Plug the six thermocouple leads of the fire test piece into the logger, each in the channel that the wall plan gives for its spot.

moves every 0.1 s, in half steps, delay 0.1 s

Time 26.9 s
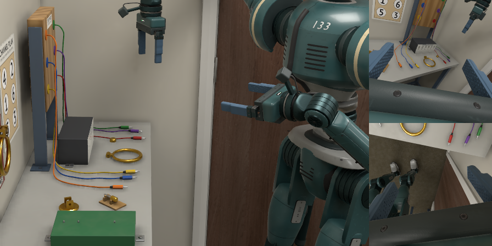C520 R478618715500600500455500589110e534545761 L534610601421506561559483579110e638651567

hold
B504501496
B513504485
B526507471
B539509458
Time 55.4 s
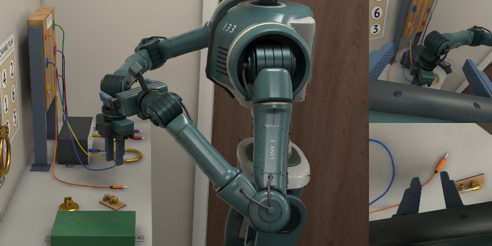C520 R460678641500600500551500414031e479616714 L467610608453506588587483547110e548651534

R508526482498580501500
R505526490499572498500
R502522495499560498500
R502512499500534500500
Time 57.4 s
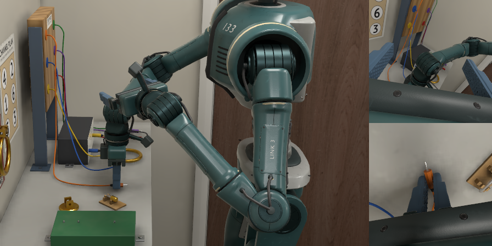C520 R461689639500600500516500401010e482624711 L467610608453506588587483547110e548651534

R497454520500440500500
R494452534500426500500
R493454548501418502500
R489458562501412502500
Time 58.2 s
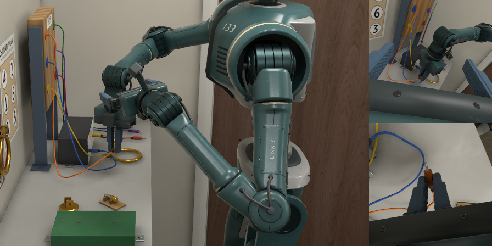C520 R456672668499600500600501494010e486605733 L467610608453506588587483547110e548651534

R478494605503398501500e541458561
R477502603503398501500
R477508601503398501500
R476516595503400501500
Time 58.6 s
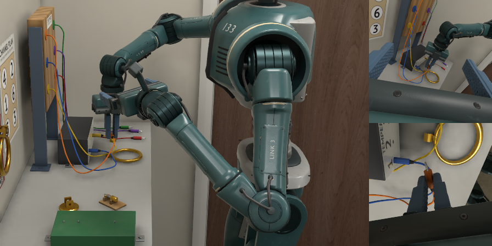C520 R451673690500600500577500564010e496598746 L467610608453506588587483547110e548651534

R477520584503404501500
R479524568503410501500
R480528555503416501500
R482530541503426501500
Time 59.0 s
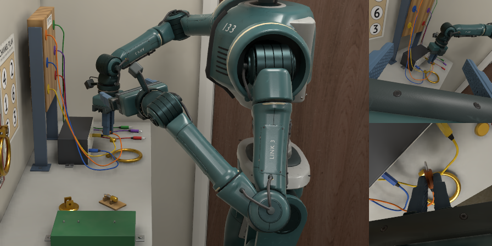C520 R447678703500600500528500596010e500597750 L467610608453506588587483547110e548651534

R485528527503436501500
R489524515500456500500
R490522506500476500500
R494514502500490500500
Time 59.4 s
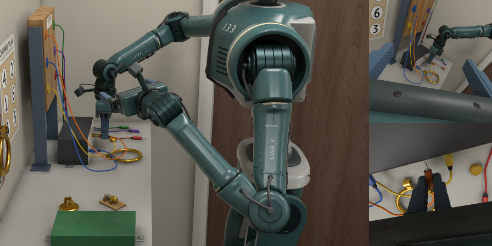C520 R444684707500600500494500600010e500599749 L467610608453506588587483547110e548651534

hold
R500500500
hold
hold
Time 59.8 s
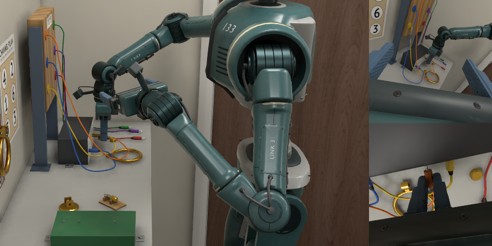C520 R444684707500600500493500600010e499599749 L467610608453506588587483547110e548651534

R496504500
R489506500503498501500
R482504498
R478500498501500502500
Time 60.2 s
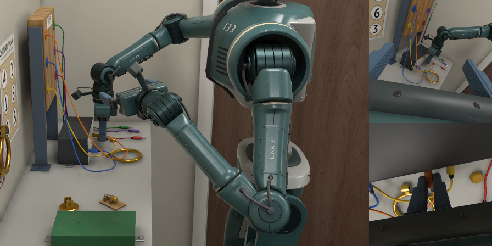C520 R442685707500600501493499600010e498600747 L467610608453506588587483547110e548651534

R476496499500500504500
R471494498
R473494497500500506500
R471494498
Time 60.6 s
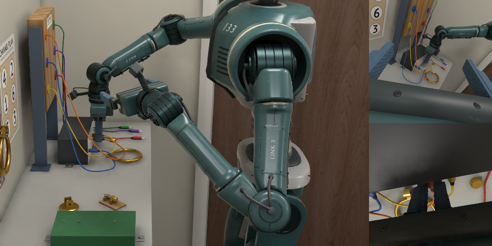C520 R440685707500600501493499600010e496600746 L467610608453506588587483547110e548651534

R473494497499500509500
hold
R482494498
hold
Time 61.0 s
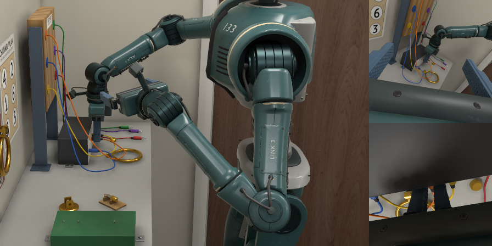C520 R439685707500600501493499600010e496600745 L467610608453506588587483547110e548651534

R482494498
R491496499499500503500
R498500501498500501510
R500500500500500500500
R502500499500500500500
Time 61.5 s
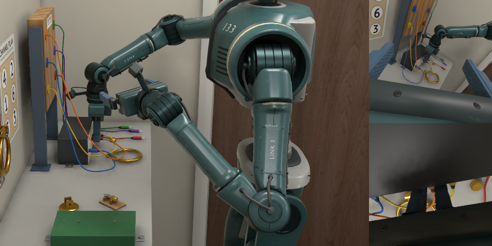C520 R439685707500600501493499600020e496600746 L467610608453506588587483547110e548651534

hold
R501498502
R501484502500500504500
R501468504500502506500
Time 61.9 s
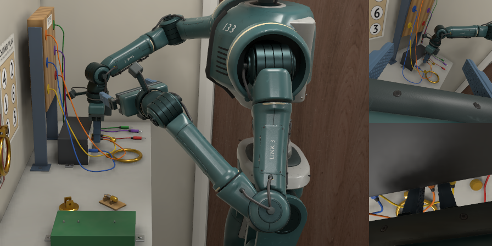C520 R439683707499600501493499600020e497600746 L467610608453506588587483547110e548651534

R504460509500516504500
R508460514498534501511e515478516
R514462520497554499500e521474520
R520464531497570497500e531482525
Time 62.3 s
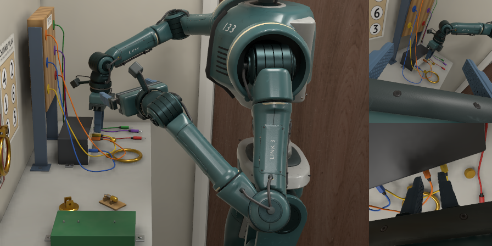C520 R441675710497600501517500599031e501595750 L467610608453506588587483547110e548651534

R524470540495582498500e535486525
R529476547495590498500
R534482555497596497500
R538490560497600497500
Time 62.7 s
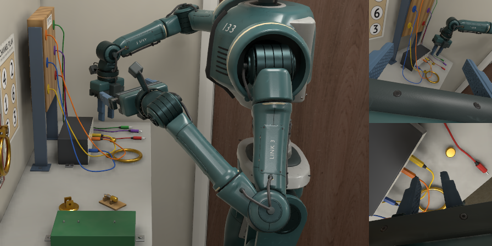C520 R447669720499600500574501567031e510592756 L467610608453506588587483547110e548651534

R537498563497604497500
R538506565497608497500
R540512564497610499500
R539518562497610499500
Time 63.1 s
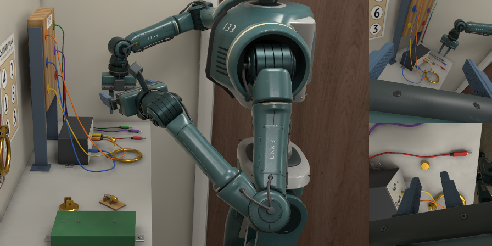C520 R457670735500600500598500482031e522590761 L467610608453506588587483547110e548651534

R535522557497608499500
R530526551499604498500
R525528542499600498500
R520530535497596499500
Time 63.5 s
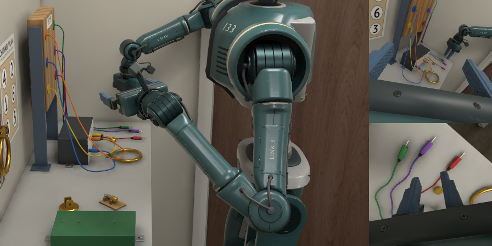C520 R462675745500600500565500424031e528589763 L467610608453506588587483547110e548651534

R514528527498590501500
R511526517500584500500
R506524510499574498500
R502522506497560499500
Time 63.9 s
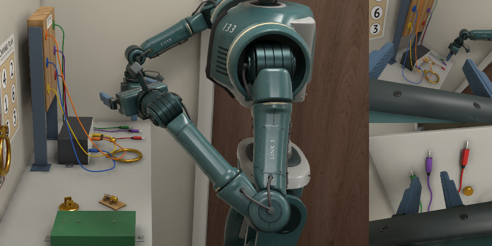C520 R465681749500600500508500400031e529590763 L467610608453506588587483547110e548651534

R501512502500536500500
hold
hold
hold
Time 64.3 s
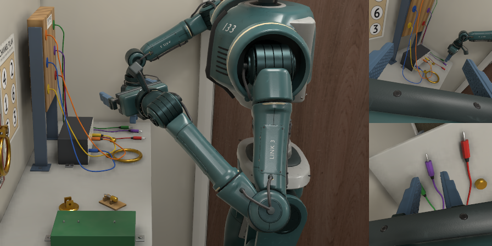C520 R465683749500600500492500400031e529590763 L467610608453506588587483547110e548651534

R498518501500498500494
R498534501
R499542498e483508496
R500538500e481506495
